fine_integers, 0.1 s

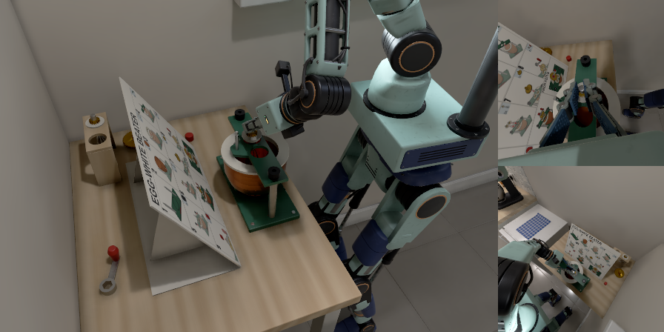R 390 7 189, 26 -68 -68, -93 -36 0, 13. Base. Camera 574 720 758, -17 -70 -69, -97 24 0
38981,724,18923,20854,-14327,9029,1264,0,0,0

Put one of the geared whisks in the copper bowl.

38921,761,18027,20904,-14344,9017,0,0,1,0
